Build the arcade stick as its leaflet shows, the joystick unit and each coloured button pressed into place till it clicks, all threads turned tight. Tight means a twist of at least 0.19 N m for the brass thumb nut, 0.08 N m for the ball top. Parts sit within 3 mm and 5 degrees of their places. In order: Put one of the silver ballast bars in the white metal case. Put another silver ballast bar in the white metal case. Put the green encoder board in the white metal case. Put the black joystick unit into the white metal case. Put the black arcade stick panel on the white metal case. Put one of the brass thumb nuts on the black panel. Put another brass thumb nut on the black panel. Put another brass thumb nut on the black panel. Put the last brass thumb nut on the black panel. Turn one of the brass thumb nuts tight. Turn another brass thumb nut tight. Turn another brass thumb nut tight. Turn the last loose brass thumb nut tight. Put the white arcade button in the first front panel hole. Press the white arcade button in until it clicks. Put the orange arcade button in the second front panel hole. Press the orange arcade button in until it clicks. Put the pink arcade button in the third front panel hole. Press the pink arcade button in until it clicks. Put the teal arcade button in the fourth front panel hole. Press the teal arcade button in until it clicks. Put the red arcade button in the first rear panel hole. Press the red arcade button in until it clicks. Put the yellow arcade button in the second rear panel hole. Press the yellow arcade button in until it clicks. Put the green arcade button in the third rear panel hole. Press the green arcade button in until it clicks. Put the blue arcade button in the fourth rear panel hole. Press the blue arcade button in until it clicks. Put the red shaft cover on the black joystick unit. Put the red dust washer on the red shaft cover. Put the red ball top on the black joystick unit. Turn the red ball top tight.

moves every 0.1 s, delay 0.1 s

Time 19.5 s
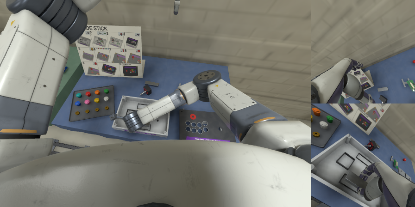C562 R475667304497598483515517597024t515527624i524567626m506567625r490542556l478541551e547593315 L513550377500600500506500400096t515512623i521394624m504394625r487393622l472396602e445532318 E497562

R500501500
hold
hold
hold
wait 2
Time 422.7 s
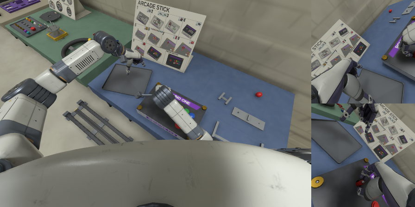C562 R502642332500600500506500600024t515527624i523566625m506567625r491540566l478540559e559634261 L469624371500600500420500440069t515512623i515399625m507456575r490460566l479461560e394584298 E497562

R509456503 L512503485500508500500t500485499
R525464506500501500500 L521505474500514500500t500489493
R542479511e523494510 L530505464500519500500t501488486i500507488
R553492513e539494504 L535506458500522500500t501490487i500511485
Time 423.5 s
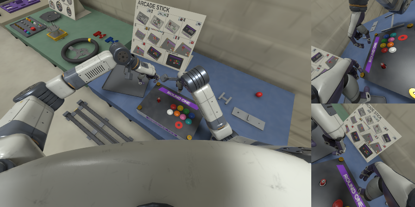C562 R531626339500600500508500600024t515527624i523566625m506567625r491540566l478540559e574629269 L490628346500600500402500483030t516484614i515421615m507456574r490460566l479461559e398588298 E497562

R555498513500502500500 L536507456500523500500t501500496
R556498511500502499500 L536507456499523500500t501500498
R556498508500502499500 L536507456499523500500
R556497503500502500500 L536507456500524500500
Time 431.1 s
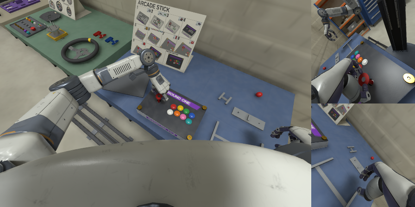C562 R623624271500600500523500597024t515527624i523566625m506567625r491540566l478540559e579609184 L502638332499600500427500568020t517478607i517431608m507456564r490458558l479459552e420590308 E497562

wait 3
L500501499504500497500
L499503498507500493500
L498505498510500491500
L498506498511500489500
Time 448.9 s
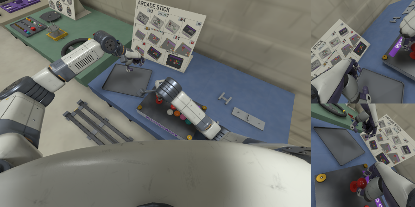C562 R502635332500600499488501599016t515526624i515570625m506545563r490542556l478542551e567629273 L469624371499600500420499440028t516483607i516423608m507457574r490460566l479461559e394582298 E497562

R500505500
R500505500
R500504499
hold
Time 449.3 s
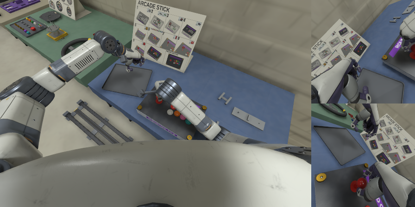C562 R502636332500600499488501599017t515526624i515570625m506545563r490542556l478542551e568629272 L469624371499600500420499440028t516483607i516423608m507457574r490460566l479461559e394582298 E497562

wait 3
Rt501508498i501492498m500500501r500500501
Rt500499500i500501500m500500502l500500501
Rt500495500i500505500m500500503r500499502l500499502
Rt495496500i505504500r500499502
Rt488500500i512500500m500500502r500499503l501499502
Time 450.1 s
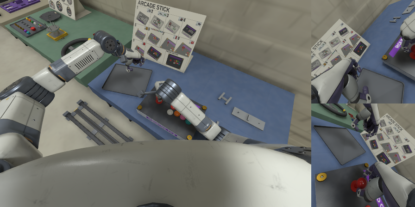C562 R502637332500600499488501599022t514522624i516574625m506545565r490541558l478541553e568629272 L469624371499600500420499440028t516483607i516423608m507457574r490460566l479461559e394582298 E497562

Rt483505500i517494500m500500502l501500502
Rt484509500i515491500
Rt492509500i507491500m500500502r500500501
Rt502510500i499491499r500500501l500500501
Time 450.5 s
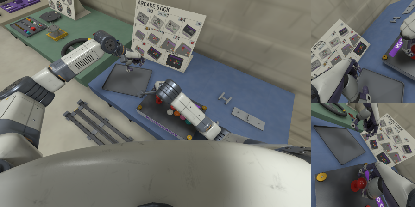C562 R502637332500600499488501599014t496527624i534567626m506545567r490541560l478541554e568629272 L469624371499600500420499440028t516483607i516423608m507457574r490460566l479461559e394582298 E497562

Rt508511499i494490498
Rt510507500i494492498r500500501
hold
Rt509505499i494495498m500500501
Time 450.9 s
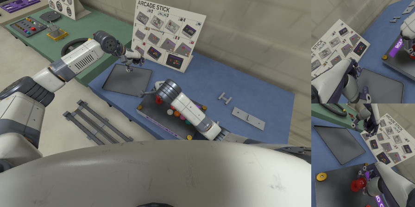C562 R502637332500600499488501599006t499532624i531562625m506545568r490541561l478541555e568629272 L469624371499600500420499440028t516483607i516423608m507457574r490460566l479461559e394582298 E497562

Rt510505499i493495498
Rt512506499i492495498
Rt513506498i492495498l501500501
Rt513508498i492494498
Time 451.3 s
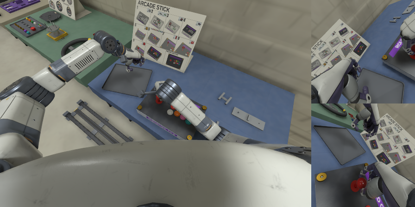C562 R502637332500600499488501599013t505527625i524567626m506545569r490541562l478541556e568629272 L469624371499600500420499440028t516483607i516423608m507457574r490460566l479461559e394582298 E497562

Rt512509497i492492497r500500501
Rt510510497i494491498
Rt506500499i496501500
R500499500t503498499i498503500
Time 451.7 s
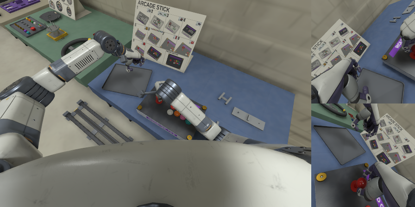C562 R502637332500600499488501599017t516525624i514570626m506545569r490541562l479541556e568629272 L469624371499600500420499440028t516483607i516423608m507457574r490460566l479461559e394582298 E497562

Rt502496500i499504500
Rt498496500i501503500
Rt491498500i509501500
Rt483503500i516497500
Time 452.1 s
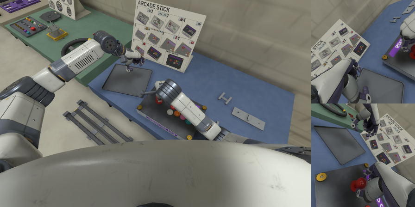C562 R502636332500600499488501599023t514521624i517574626m506545569r490541562l479541556e568629272 L469624371499600500420499440028t516483607i516423608m507457574r490460566l479461559e394582298 E497562

Rt481508500i518492500
Rt487510500i511491500
Rt497511500i503490499
Rt506511499i496490498
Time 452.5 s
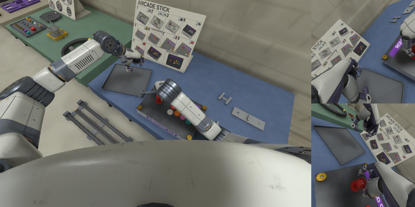C562 R502636332500600499488501599009t496531624i534564626m506545569r490541562l479541556e568629272 L469624371499600500420499440028t516483607i516423608m507457574r490460566l479461559e394582298 E497562

Rt509511499i494490497
Rt509506500i495494498
Rt509505500i494494498
Rt511505499i494495498
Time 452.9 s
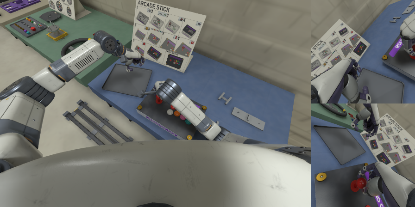C562 R502637332500600499488501599007t499532624i531563625m506545569r490541562l479541556e568629272 L469624371499600500420499440028t516483607i516423608m507457574r490460566l479461559e394582298 E497562

Rt512505499i493495498
Rt513506498i492495498
Rt513507498i491494498
Rt512508498i491493498
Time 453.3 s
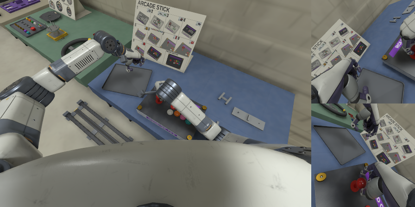C562 R502637332500600499488501599014t507527624i523568626m506545569r490541562l479541556e568629272 L469624371499600500420499440028t516483607i516423608m507457574r490460566l479461559e394582298 E497562

Rt511510497i493492498
Rt509511497
Rt505500499i498502500
Rt503496500i499505500
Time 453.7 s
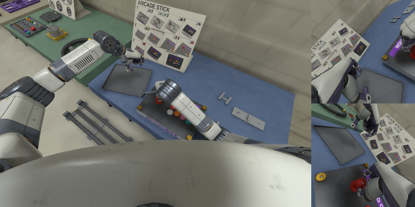C562 R502637332500600499488501599017t516525624i514570626m506545569r490541562l479541556e568629272 L469624371499600500420499440028t516483607i516423608m507457574r490460566l479461559e394582298 E497562

Rt501496500
Rt494497500i505503500
Rt485501500i513498500
Rt481507500i518493500
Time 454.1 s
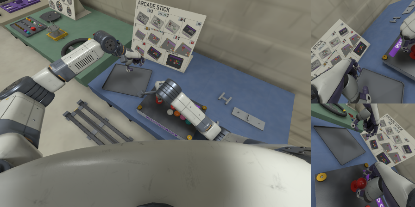C562 R502636332500600499488501599023t514521624i517574626m506545569r490541562l479541556e568629272 L469624371499600500420500440028t516483607i516423608m507457574r490460566l479461559e394582298 E497562

Rt483509500i515491500
Rt493510499i506491499
Rt503511499i498490498
Rt508511500i494489498
